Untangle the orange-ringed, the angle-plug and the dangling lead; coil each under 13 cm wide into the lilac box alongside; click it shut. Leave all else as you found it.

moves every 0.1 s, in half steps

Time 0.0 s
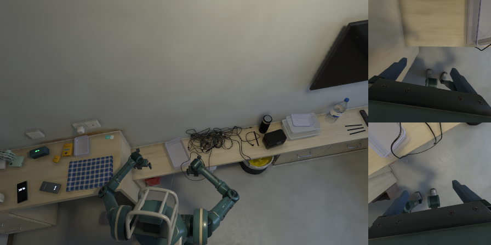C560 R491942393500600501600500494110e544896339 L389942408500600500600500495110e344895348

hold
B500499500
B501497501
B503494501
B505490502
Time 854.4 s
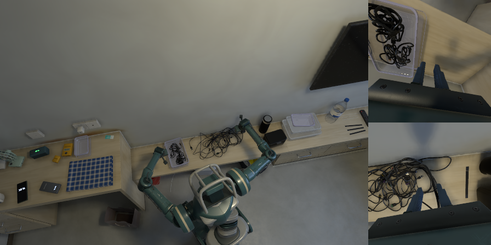C560 R582965492495598520596499529035e620919415 L419969443493597524404500471022e408889361

R482456481500488502500
hold
hold
R500500500
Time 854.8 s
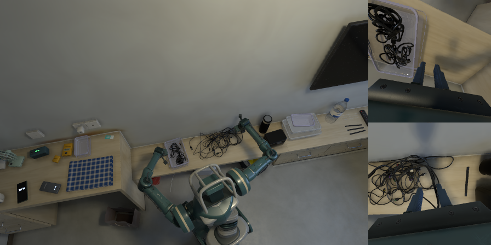C560 R580962491493598520595500532035e621916415 L419969443493597524404500471022e408889361

hold
hold
hold
hold
R480508499500500500510
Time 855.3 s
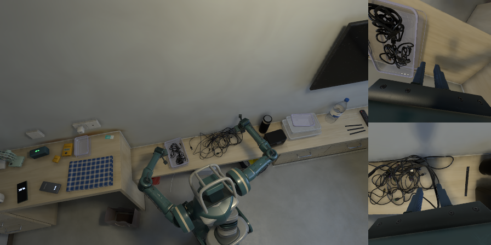C560 R580962490493598520595500532035e621916415 L419969443493597524404500471022e408889361

R459516498
R448522496
R451520497
R451520497
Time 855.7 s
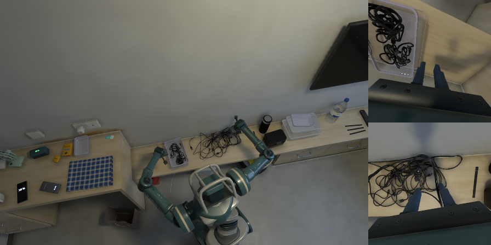C560 R571965490493598520595500532045e617922417 L419969443493597524404500471022e408889361

R452520495
R450522494
R450522494
R450522492
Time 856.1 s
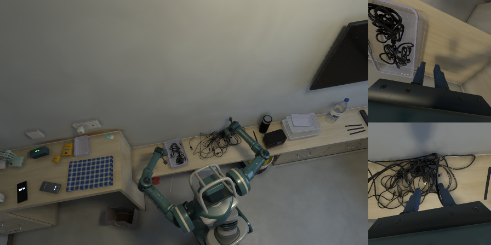C560 R561970489493598520595500532045e611928420 L419969443493597524404500471022e408889361

R453522491
R452520493
R450520492500500500495
R451512490
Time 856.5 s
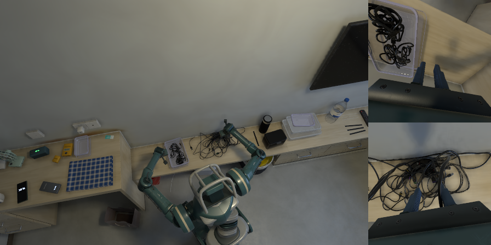C560 R552974487493598520595500532045e605933422 L419969443493597524404500471022e408889361

R449504490
R448492487497500503500
R446482485497500505500
R445472482497500505500
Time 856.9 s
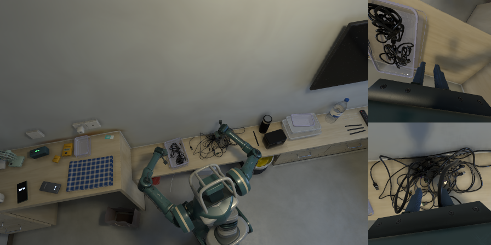C560 R540973485491598518595502532040e599936425 L419969443493597524404500471022e408889361

R443468482497500505500
R445466482494500507500
R445466481494500507500
R443466480495500505500
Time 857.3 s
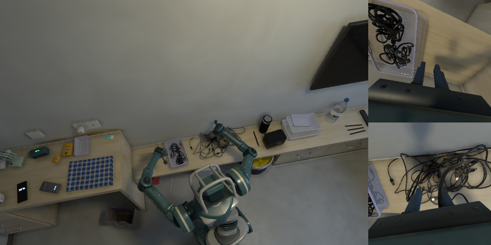C560 R528966481487598515595508532040e591937428 L419969443493597524404500471022e408889361

R447468483497500505500
R467480490
hold
R498500500
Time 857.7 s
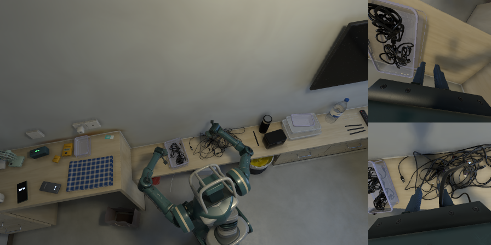C560 R521962478485598514594510531040e586937431 L419969443493597524404500471022e408889361

hold
hold
hold
hold
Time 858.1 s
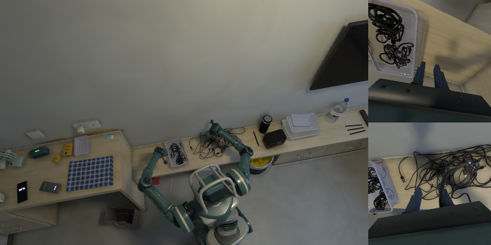C560 R521962478485598514594510531040e585937431 L419969443493597524404500471022e408889361

hold
hold
hold
R530498505501502494540
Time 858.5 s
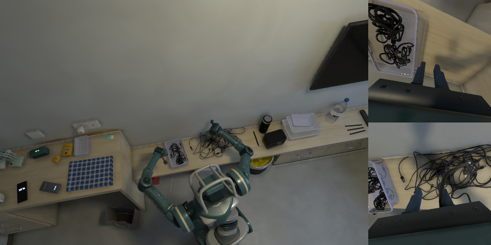C560 R521962478485598514594510531040e585937431 L419969443493597524404500471022e408889361

R559498510503504486540
R573496512504504483540 L500500500
R571498511506504483537
R571496513506502483500
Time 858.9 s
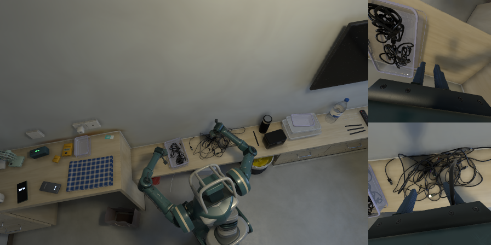C560 R534961481496598517596499529071e593934429 L419969443493597524404500471022e408889361

R573496513504502483534
R571496511504504484500
R573496512506504485500
R571496513506504485500
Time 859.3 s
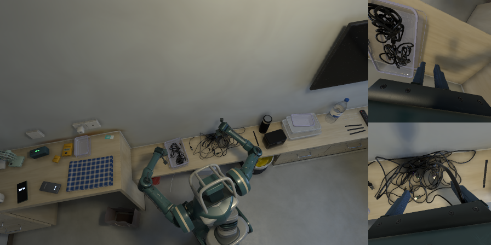C560 R549960483507598521596487527105e601930427 L419969443493597524404500471022e408889361

R571496513504502484500e538472487
R571496511504502484500
R571496511504502484500
R569496513504504484500
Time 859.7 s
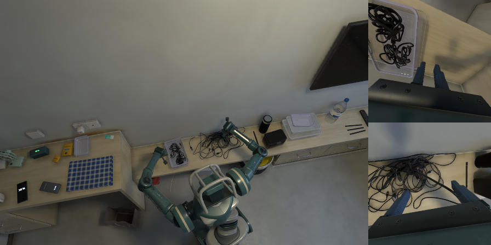C560 R564960485518596523594476525105e608925424 L419969443493597524404500471022e408889361

R567494512505504487500
R544496506
R516498502501500496500
R500500500
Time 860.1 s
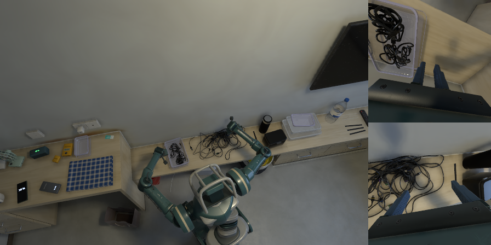C560 R573959487524594525593470522105e613921422 L419969443493597524404500471022e408889361

hold
hold
hold
hold
